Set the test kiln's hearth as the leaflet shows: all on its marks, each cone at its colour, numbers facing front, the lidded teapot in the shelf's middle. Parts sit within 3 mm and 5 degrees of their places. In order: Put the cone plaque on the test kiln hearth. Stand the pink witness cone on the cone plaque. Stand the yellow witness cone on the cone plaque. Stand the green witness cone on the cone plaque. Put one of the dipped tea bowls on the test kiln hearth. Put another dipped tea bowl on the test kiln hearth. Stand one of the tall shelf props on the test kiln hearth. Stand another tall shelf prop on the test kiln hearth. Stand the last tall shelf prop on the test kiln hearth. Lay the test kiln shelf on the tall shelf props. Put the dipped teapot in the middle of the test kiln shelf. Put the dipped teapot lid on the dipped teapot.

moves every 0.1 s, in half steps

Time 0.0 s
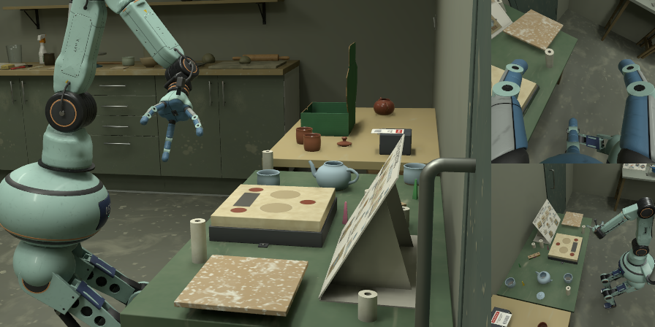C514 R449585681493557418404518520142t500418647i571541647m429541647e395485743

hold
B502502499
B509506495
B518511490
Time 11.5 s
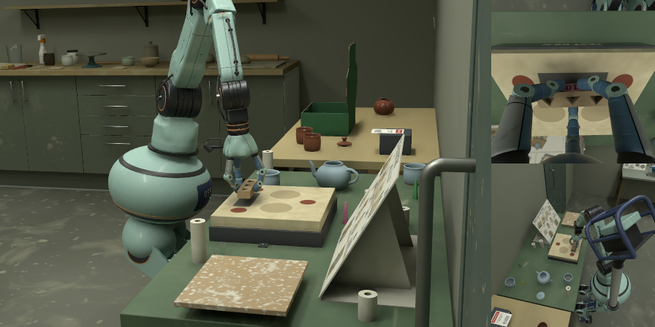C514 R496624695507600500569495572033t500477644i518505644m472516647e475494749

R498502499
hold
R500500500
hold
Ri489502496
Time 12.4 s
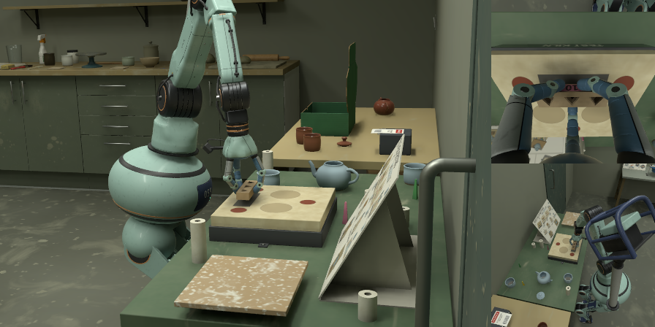C514 R495625695506600500569496572033t500477644i517506643m471516647e475495749

R498512504500502500500
R498514504
R498514504498502499500
R499512502i489503496m520486491
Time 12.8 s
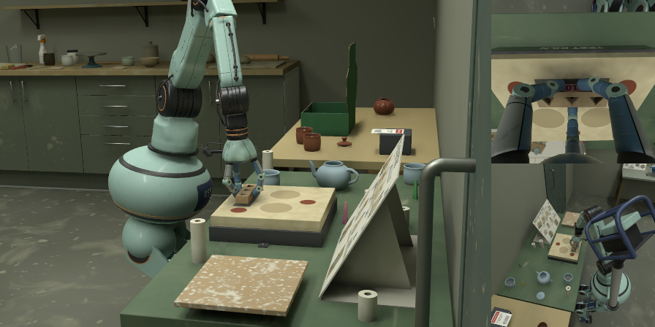C514 R495628696507600499570496571033t500477644i517506643m471516647e475496747

R499508502
R500504500
hold
R500500500
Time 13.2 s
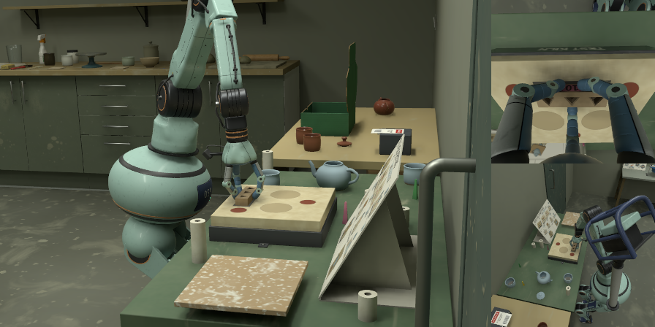C514 R495629696507600499570496571033t500477644i517506643m471515647e476496747

hold
hold
R500500500t500504499i495501499m510493497
Rt500499500i499500500m501500500
Rt500498500i502501500m498501500
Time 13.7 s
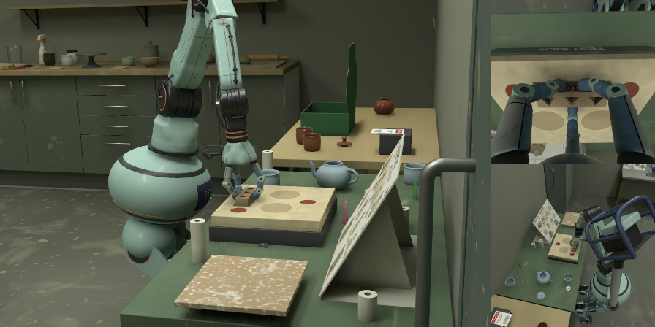C514 R495629696507600499570496571035t500477645i518506644m470516648e476496747

Rt500496500i504502500m497502500
Rt500488501i513509501m493504499
Rt500484501i516512502m492505498
Rt500489501i512510502m497503499
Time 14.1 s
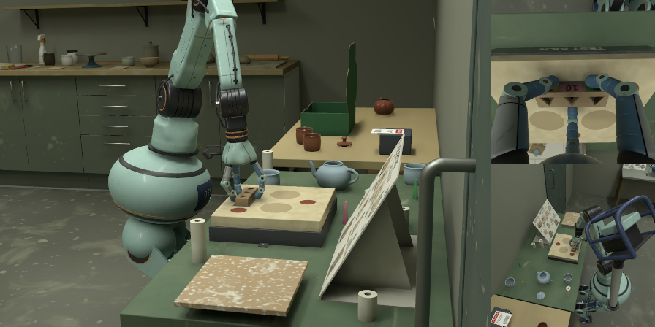C514 R495629696507600499570496571059t500464645i530515645m463520647e476496747

Rt500493501i506506502m501501500
Rt500496501m503499500
Rt500496501i502503501
Rt500497501
hold
Ri503503501
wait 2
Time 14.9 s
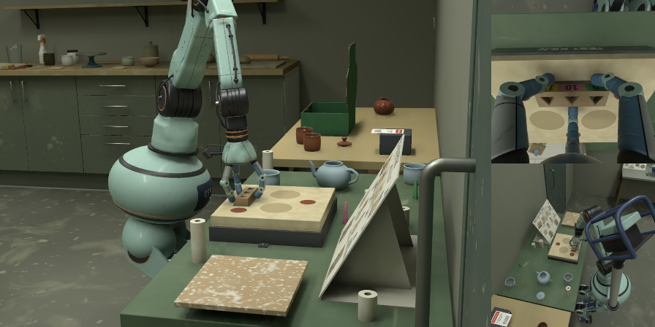C514 R495629696507600499570496571064t500459647i534520646m465520647e476496747

R500492500
R500476500t500499501
R500454500t500501500i501500500
R503436499498498499500t500502500i499499500
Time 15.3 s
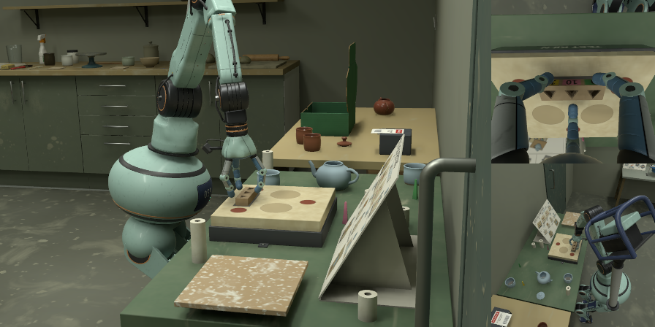C514 R495623696507600499570496571067t500458647i536521647m465520647e474493751

R522424498498490499500t500502499
R544426494497482501500
R574442489497472501500
R600460486499464502500
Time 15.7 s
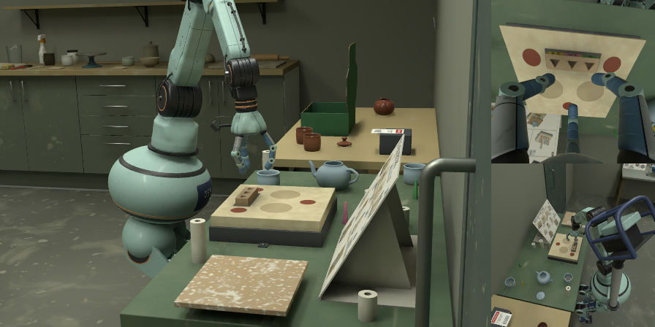C514 R504608695507600497560498580065t500460646i535521647m465520647e473490759

R615482483502458505500
R622500482504456509500
R626514482505456512500
R626526482502458513500
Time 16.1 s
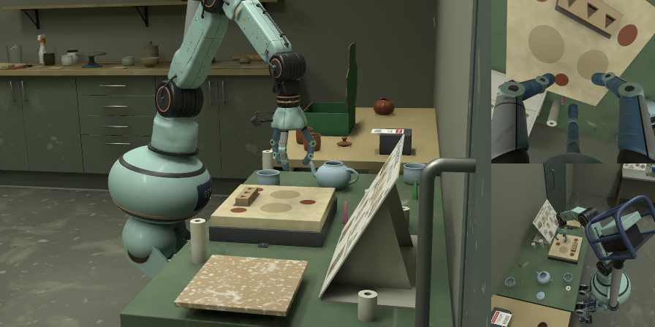C514 R531606691500600501531499595064t500460646i535521647m465520647e485499750

R621536484501462512500
R614546485501466512500
R600558486501472512500
R586566491499478511500
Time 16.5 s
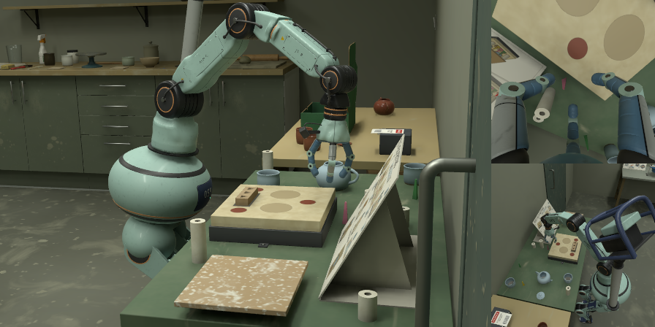C514 R555616688489599501505500600064t500460646i535521647m465520647e503518741

R562564494498484508500
R538558497499488506500
R520544497500492504500
R508528497
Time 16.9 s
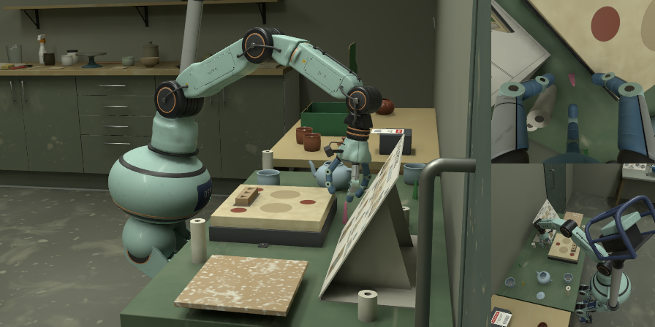C514 R565628688483598499495500600064t500460646i535521647m465520647e512533738

R501512498500500500500
hold
R500500500
hold
hold
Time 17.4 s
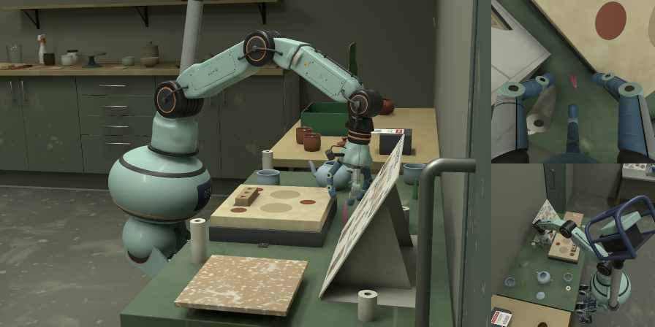C514 R565630688483598499495500600064t500460646i535521647m465520647e513534738

R500500500500510500500t500511500i489493499m510494500
R500500500500522500500t500512500
R498502499500536500500t500512500i489493499m511494500
R496502500500548500500t500512500i489494500m511494500
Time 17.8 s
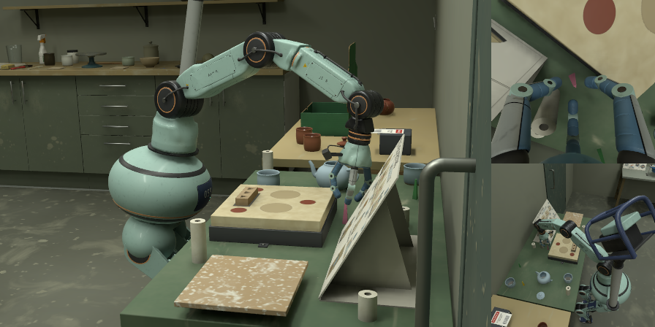C514 R565630688483598503516500599039t500473646i524514646m476514647e513535737

R495502502500556500500t500503499i496498499m504498499
R496502503500560500500t500512495i485492493m515491493
R497508501500554500500t500503499i496498498m504498498
R497512501501546498500t500512496i486492494m514492494
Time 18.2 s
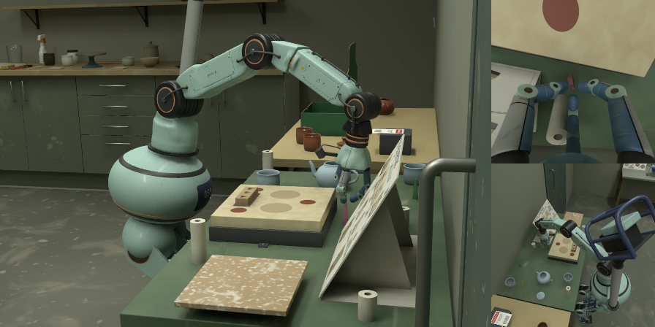C514 R564631688485598509555500583017t500482644i514508643m486508643e512536735

R498520499500534500500t500498503i504502504m497502504
R500526500500520500500t500503499i495497498m505497498
R500528500t500512494i486492491m515491491
R500524500500502500500t500497502i505503503m495503503
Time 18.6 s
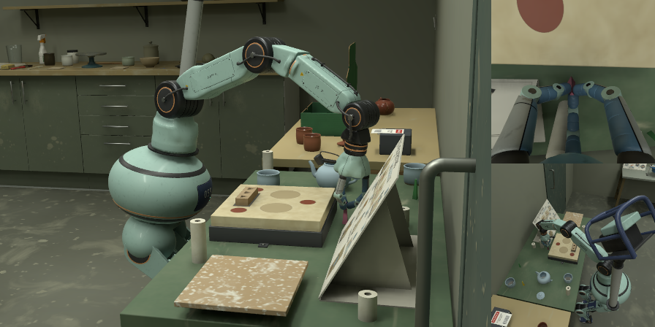C514 R564637688487599511566500575000t500490642i506504640m494503640e512538733

R500518500
R500514500t500490505i512507507m486507507
R500506500t500496501i505503502m494503502
Rt500499500m498501500
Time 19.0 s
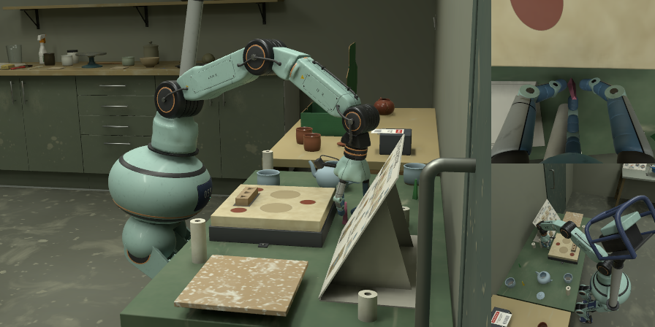C514 R564639688487599511566500575024t500480647i517510647m482510647e513540733

hold
Rm501500500
Rt500505500i495497500m504497500
hold
Rt500505500m505497500
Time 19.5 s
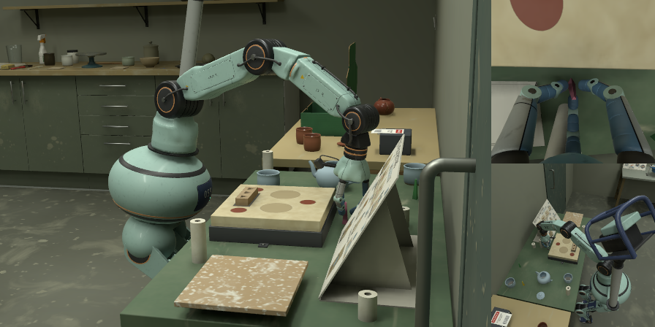C514 R564639688487599511566500575017t500484647i514508647m485508647e513539733

Rt500505500i495497500m505497500
Rt500505500i495497500m505497500
Rt500505500i495497500m505497500
Rt500505500i495497500m505497500
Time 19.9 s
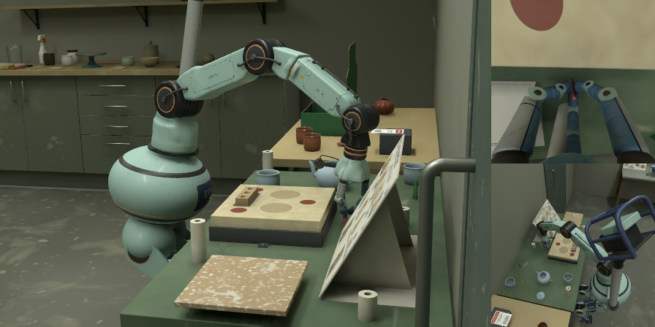C514 R564639688487599511566500575005t500489647i509505647m491505647e513539733

Rt500505500i495497500m505497500
Rt500502498i496498497m504498497
Rt500505496i492495494m508495494
Rt500508494i488493491m512493491
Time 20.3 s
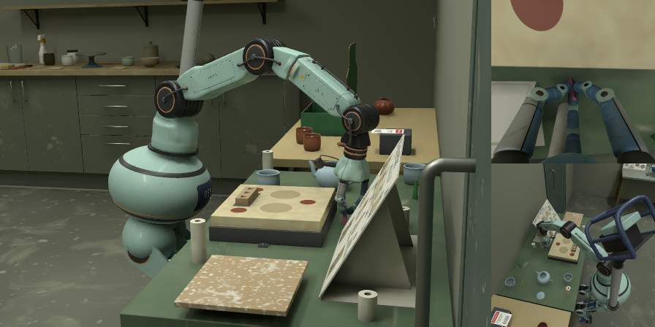C514 R564639688487599511566500575002t500491647i508504647m492504647e513539733

Ri489494493
Rm511494494
R500494500t500508496
R500488500
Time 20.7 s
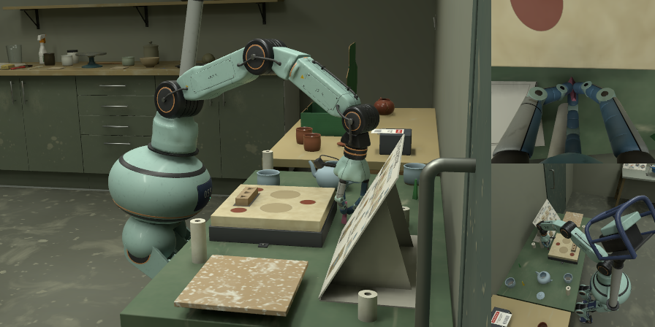C514 R564638688487599511566500575001t500491646i507504646m492504647e512539733

R500476500m511494493
R500464500
R500456500
R500456500502500501500
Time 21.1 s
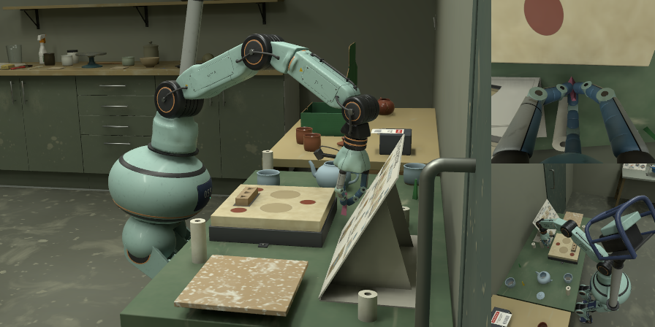C514 R564633688487599511566500575001t500491646i507504646m493504646e511536734

R500460500
R500472500
R500486500
hold
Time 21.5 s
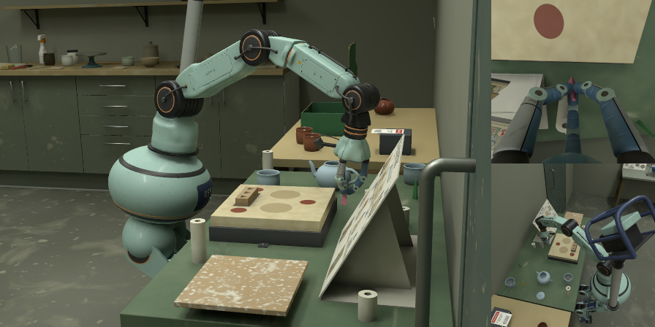C514 R564625688487598512566500575001t500491646i507504646m493504646e510533735

hold
hold
R493484501500506500500
R481464501498512499500
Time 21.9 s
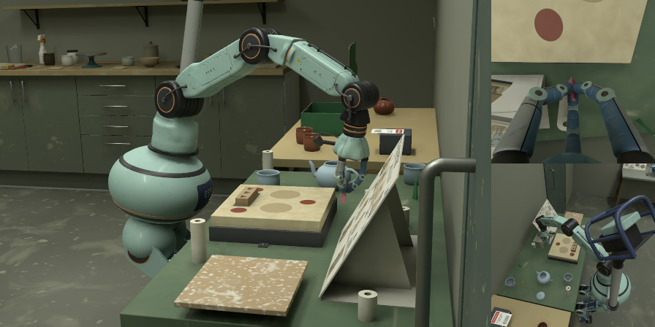C514 R563622688487598512568500573001t500491646i507504646m493504646e510532735

R460446504499522497500
R436438505499530497500
R416440506499540497500
R398450510499548497500
